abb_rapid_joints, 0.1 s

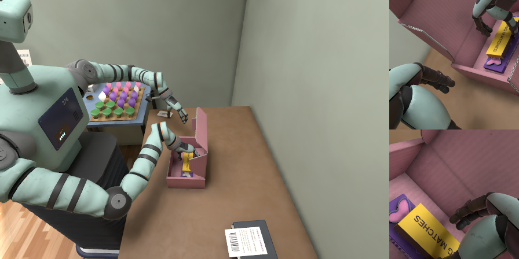R joints 59 13 -60 87 51 -107 108, 500 51 54, 0 0 -100, 100 -1 0, 54, tips 13 6 105, 17 72 106, 3 73 106. L joints 27 64 -22 127 79 -85 53, 435 238 135, -1 -1 -100, -91 42 0, 80, tips 13 5 104, 18 -87 105, 4 -87 105. Torso joints 273. Base. Camera 552 -474 725, -3 73 -68, 100 3 -1
T_ROB_R: MoveAbsJ [59.5,12.5,-59.8,87.5,51.4,-107.4,108.0], vmax, fine, tool0;
T_ROB_R: g_MoveTo 54.0;
T_ROB_R: Set_thumb [13.0,5.9,104.8];
T_ROB_R: Set_index [17.4,72.3,105.6];
T_ROB_R: Set_middle [3.1,72.9,105.7];
T_ROB_L: MoveAbsJ [26.9,63.8,-21.6,127.4,79.2,-84.6,52.5], vmax, fine, tool0;
T_ROB_L: g_MoveTo 79.8;
T_ROB_L: Set_thumb [13.0,5.5,104.3];
T_ROB_L: Set_index [17.7,-86.9,105.0];
T_ROB_L: Set_middle [3.7,-87.1,105.2];
Set_torso [273.5];
Set_base [0.0,0.0,0.0];

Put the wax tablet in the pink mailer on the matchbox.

T_ROB_R: MoveAbsJ [60.1,13.4,-55.7,95.7,59.1,-119.9,113.1], vmax, fine, tool0;
T_ROB_R: g_MoveTo 54.2;
T_ROB_R: Set_thumb [13.2,5.2,104.7];
T_ROB_R: Set_index [17.4,72.5,105.5];
T_ROB_R: Set_middle [3.1,73.1,105.7];
T_ROB_L: MoveAbsJ [18.6,69.2,-14.0,124.2,91.7,-75.1,25.4], vmax, fine, tool0;
T_ROB_L: g_MoveTo 71.6;
T_ROB_L: Set_thumb [12.8,1.9,104.0];
T_ROB_L: Set_index [17.7,-80.9,105.0];
T_ROB_L: Set_middle [3.7,-82.1,105.2];
